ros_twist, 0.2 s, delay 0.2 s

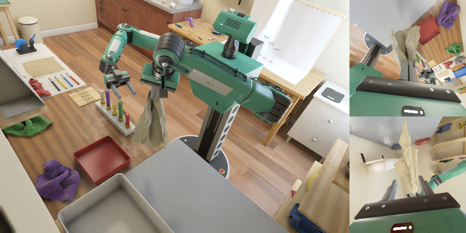R 594 -141 1131, 15 97 -17, -99 16 1, 60. L 625 70 1275, -12 -31 -94, 65 -74 16, 2. Base. Camera 1036 499 1727, -58 -46 -67, -71 69 14

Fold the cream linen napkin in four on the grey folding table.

right_twist: {linear: {x: 0.000, y: 0.000, z: 0.000}, angular: {x: 0.00, y: 0.00, z: 0.00}}
right_gripper: {position: 0.060}
left_twist: {linear: {x: 0.004, y: 0.008, z: 0.000}, angular: {x: 0.10, y: -0.11, z: -0.58}}
left_gripper: {position: 0.000}
cmd_vel: {linear: {x: 0.000, y: 0.000}, angular: {z: 0.00}}
